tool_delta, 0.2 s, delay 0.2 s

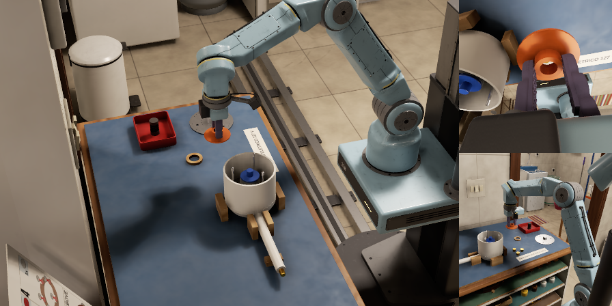R -62 1133 1499, -1 100 -1, -24 0 97, 26. Camera 2172, -2 62 78, 100 3 0

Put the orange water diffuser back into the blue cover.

R451424473500500500474
